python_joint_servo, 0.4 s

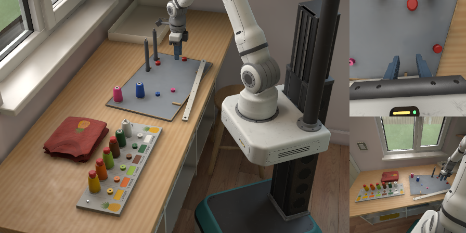R joints 72 29 109 0 42 -38, 213 -479 83, 0 0 -100, -57 -82 0, 35. Torso joints 457. Base. Camera 820 1350 1176, -24 -76 -60, -95 32 -2
arm.servo_j([1.262, 0.512, 1.900, 0.002, 0.734, -0.662])
arm.gripper.move(0.035)
torso.move(0.457)
base.move(0.000, 0.000, 0.000)

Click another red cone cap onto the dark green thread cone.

arm.servo_j([1.376, 0.641, 1.758, -0.005, 0.741, -0.770])
